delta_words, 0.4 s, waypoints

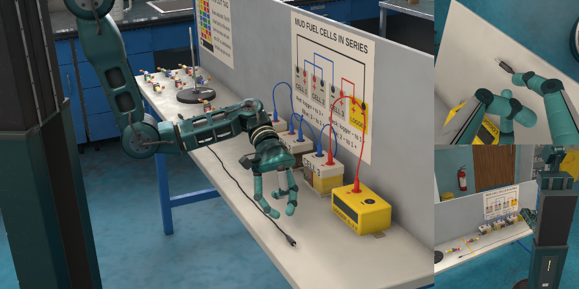R 102 679 1167, 16 87 -46, -29 49 82, 27, tips 0 29 106, 15 9 152, -16 9 152. Base. Camera 743, -3 40 92, 100 7 0

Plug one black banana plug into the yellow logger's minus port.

R right 5 down 20 near 15 ccw 1t500500499i500500499m500500500
